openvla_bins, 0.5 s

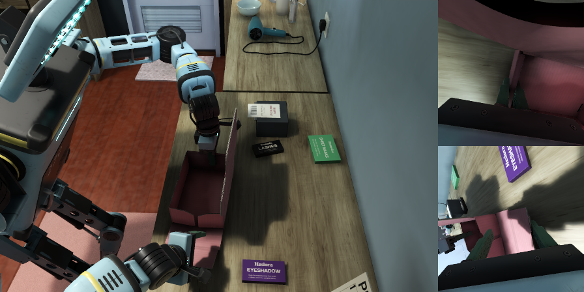R -51 270 943, 39 12 91, -10 99 -9, 77. L -19 45 1192, 10 75 65, -16 66 -73, 9. Base. Camera 914, -3 -71 -70

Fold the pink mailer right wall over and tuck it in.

128 129 132 122 127 128 1 128 130 128 137 129 128 0 128 128 128
